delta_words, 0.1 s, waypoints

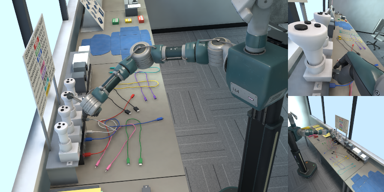R -338 1023 1314, -42 90 11, 25 -1 97, 3, tips 13 35 123, 15 61 128, 7 45 63, -10 43 56, -22 42 51. Base. Camera 1168, -3 57 82, 100 5 0

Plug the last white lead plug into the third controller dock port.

R right 25 up 18 away 2 ccw 6 open 3t500498500i500502498r500500500l500500500 B500500500
